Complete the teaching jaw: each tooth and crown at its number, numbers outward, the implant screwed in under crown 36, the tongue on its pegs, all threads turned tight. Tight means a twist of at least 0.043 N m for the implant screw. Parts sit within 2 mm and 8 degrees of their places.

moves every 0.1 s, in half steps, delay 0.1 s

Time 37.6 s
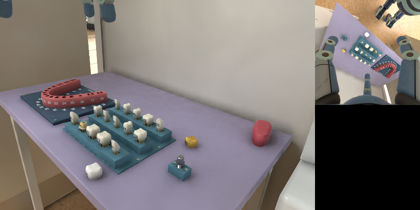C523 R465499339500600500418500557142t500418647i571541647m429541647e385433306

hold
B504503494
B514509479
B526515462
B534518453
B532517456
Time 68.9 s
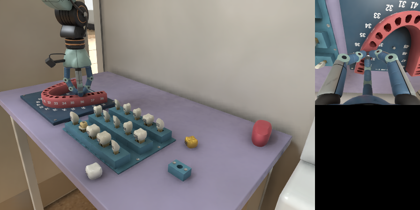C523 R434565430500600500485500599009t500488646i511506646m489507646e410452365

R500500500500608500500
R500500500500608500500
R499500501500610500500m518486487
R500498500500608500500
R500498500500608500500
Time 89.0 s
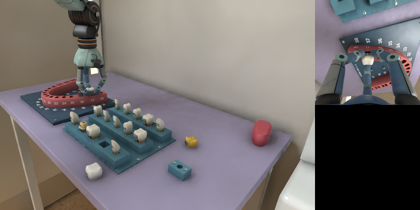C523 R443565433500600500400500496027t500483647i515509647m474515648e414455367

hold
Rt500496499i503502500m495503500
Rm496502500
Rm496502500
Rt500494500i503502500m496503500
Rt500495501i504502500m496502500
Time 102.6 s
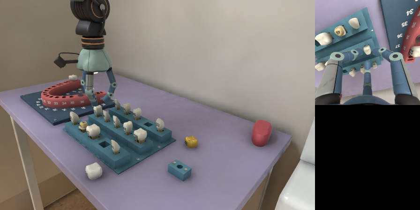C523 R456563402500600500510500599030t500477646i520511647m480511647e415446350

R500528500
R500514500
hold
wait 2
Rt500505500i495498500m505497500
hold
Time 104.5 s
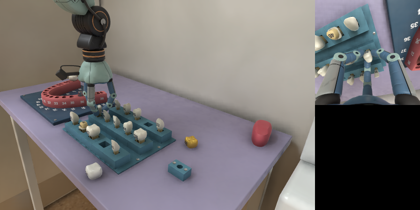C523 R457568401501600500510500600019t500482646i515509646m485508646e416447352

R500464500500496500500
R499452501500490500500
R497448503500484500500
R493448507500474500500
R485456513500466500500
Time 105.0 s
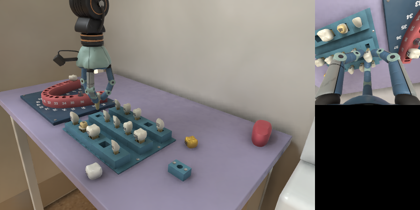C523 R456556402501600500497500600019t500482646i515509646m485508646e412443347

R476462522500464500500
R469472529500464500500
R464484532499464501500
R462492533499464501500
R462498536500466500500
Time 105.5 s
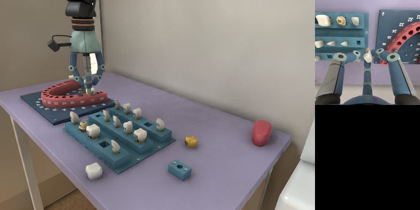C523 R447549409501600500464501593019t500482646i515509646m486508646e408442347

R460500536501464501500
R461500535501464501500
R461500535500464500500
R461502535500466500500
R461502535501466501500
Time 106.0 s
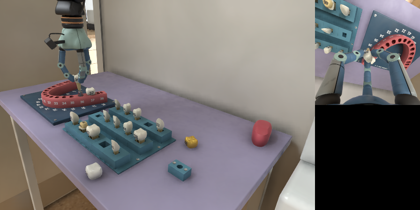C523 R437549419501600500435501576019t500482646i515509646m486508646e407443351

R462500536501464501500
R465500533500464500500
R468502527500464500500
R479500519501474501500t500506497m507496497
R490500510501488501500
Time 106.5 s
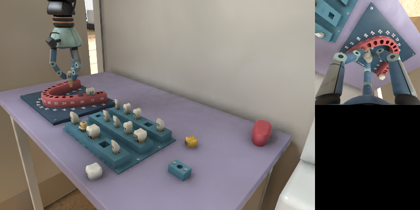C523 R428549427500600500415500552019t500482646i515509646m485508646e405445355

R499500501
hold
hold
hold
R500512500
R500524500501504499500
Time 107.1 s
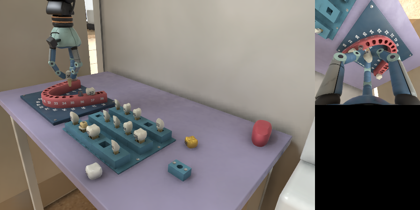C523 R428549427500600501414500551019t500483646i515509646m485508646e405445355

R500534500
R500536500501504499500
R500536500
R500536500
R500534500
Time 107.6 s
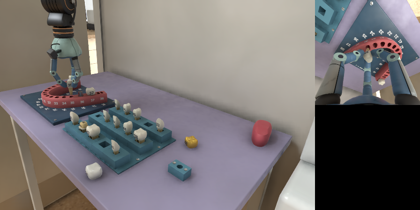C523 R428559427501600501416500554019t500483646i515509646m485508646e406448359

R500530500
R500522500
R500516500
R500508500
hold
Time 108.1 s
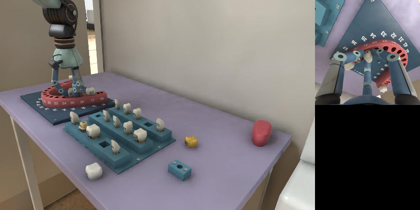C523 R428565428501600501416500554019t500483646i515509646m485508646e407449362

hold
R500500500t500504498i494496497m505497497
Rt500501499i498499499m502499499
Rt500499500i501501500m499501500
Rt500497500i503502500m497502500
Rt500497500i503502500m497502500
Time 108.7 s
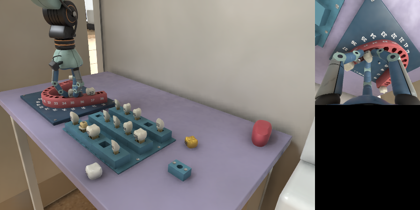C523 R428565427501600501416500554021t500481646i516510647m484509646e407449362

Rt500497500
Ri502501500m497501500
Rm498501500
R500498500
R500490500t500499501
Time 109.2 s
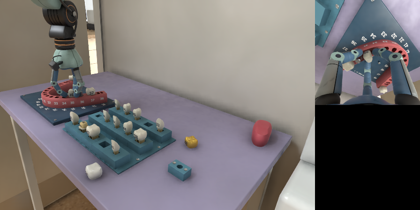C523 R428565427501600501416500554028t500478646i519511647m481511646e407449362

R500478500
R500462500
R503452497499502501500
R521454490499514501500
R542466482500528500500
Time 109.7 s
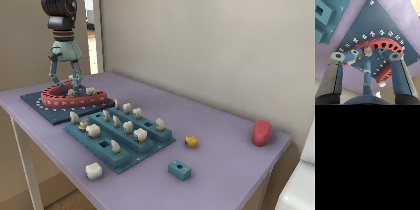C523 R429556427501600501417500555030t500477647i519511647m480511646e406446357

R555480478500534500500
R563490475500536500500
R565498473499538499500
R563500475499538499500
R563500475500538500500
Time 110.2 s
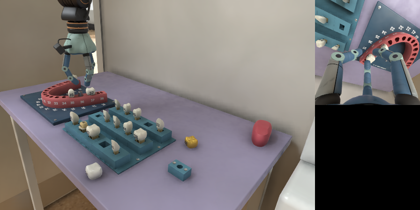C523 R444552420501600501439500579030t500477647i519511647m480511646e411446354

R565500473500538500500
R563500472500538500500
R562500473500536500500
R563500475500536500500
R563502475499538499500
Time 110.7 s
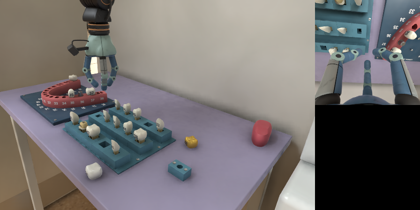C523 R461552413500600501471499596030t500477647i519511647m480511646e417448353

R563508475499538499500
R559516476500536500500
R549530478500534500500
R538544484500530500500
R521552493500518500500
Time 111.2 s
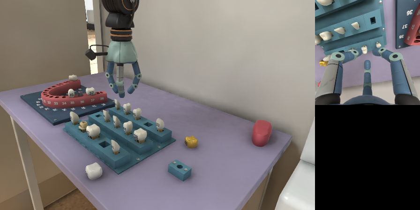C523 R477557407500600500505500600030t500477647i519511647m480511646e425453354

R507550498
R497540500
R497528500
R500514500
hold
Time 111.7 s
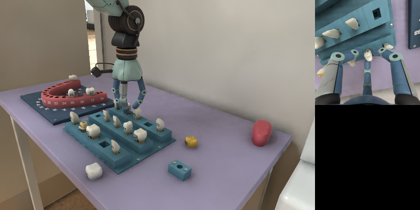C523 R478568407500600500510500600030t500477647i519511647m480511646e428456357

hold
Rt500506500i496497500m504498500
R499500501
Rt500506500i496497500m504498500
R499500501t500506500i495498500m504498500
Rt500501500i499500500m504498500
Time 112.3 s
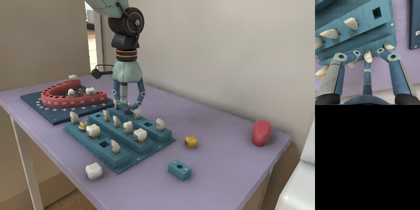C523 R478568407500600500510500600021t500483647i516509647m484509646e428456357

R500498500t500502499i499499499m501500500
R500486500t500505498i494496497m505497498
R500472500t500508497i491494496m507496496
R500454500500494500500t500506498i493496497m506496497
R497442500500488500500
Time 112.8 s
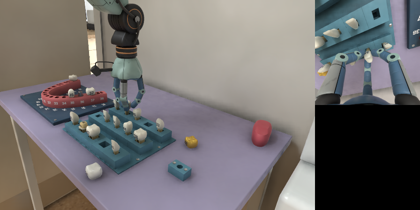C523 R478564407500600500509500600018t500484647i515509647m485509647e426454355

R482436505500478500500
R463438512499468499500
R438454521499464499500
R420476528500466500500
R411492531499466501500
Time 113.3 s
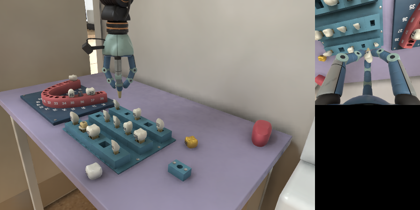C523 R468549410501600500483500599018t500484647i515509647m485509647e416447351

R404498533499464501500
R402500533501464501500
R402502533501466501500t500506497i492495496m506496497
R406502532500466503500t500507497i491494496m507496496
R409502531499464501500m508495496
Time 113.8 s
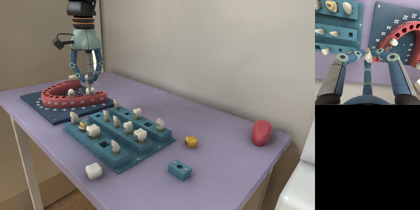C523 R442549419501600500452500588018t500484647i515509647m485509647e407444351

R421500527500464500500t500507497
R434500522501466501500i491494495m507495496
R449500518500466503500
R463500512500468503500
R480500506500480500500
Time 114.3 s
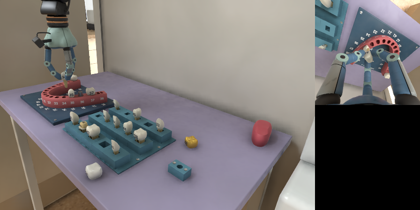C523 R424549425501600500426501568017t500484647i515509647m486509646e403443353

R494500503500492500500
R500500500
hold
R500502500
R500512500501504501500
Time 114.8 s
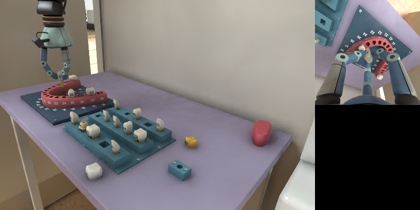C523 R422549425501600500422500563017t500484647i515509647m486509646e403443353

R501524499501508501500
R501532499500508500500
R500536500500508500500
R500536500
R500536500
